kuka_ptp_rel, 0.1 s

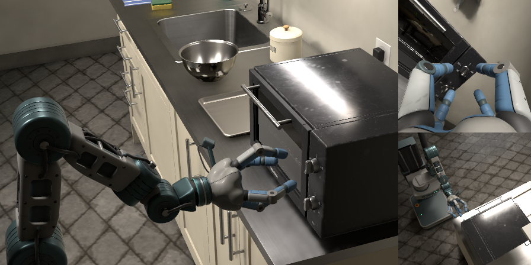R joints -94 94 5 139 1 -53 92, 565 169 1102, 100 0 0, 0 -100 -2, 73, tips 0 -47 158, 46 0 158, 0 45 158, -46 0 158. Torso joints 541. Camera 123 -840 1839, 23 84 -50, 95 -29 -6

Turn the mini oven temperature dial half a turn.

PTP_REL {A1 -1.25, A2 0.89, A3 -1.27, A4 0.96, A5 0.59, A6 0.27, A7 0.45}
GRIP(79.4)
SET_torso({t1 -1.4})
